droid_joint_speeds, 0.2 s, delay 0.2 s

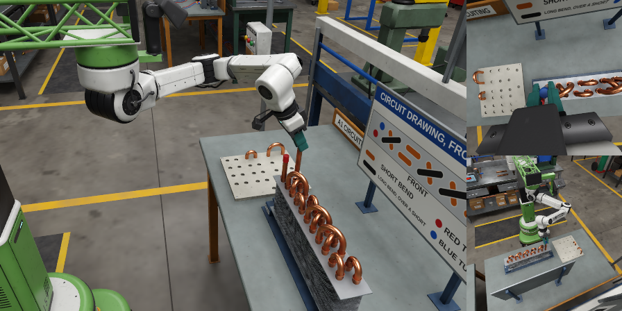R joints -47 84 76 112 -64 -94 -63, 834 -48 303, 46 3 -89, 6 -100 0, 17. Torso joints 487. Base. Camera 425 -890 856, 20 81 -55, 97 -22 2

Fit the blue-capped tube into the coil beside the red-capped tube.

[0.00, -0.01, 0.01, 0.00, 0.01, 0.01, 0.00, 1.00, 0.000, 0.000, 0.000, 0.00]
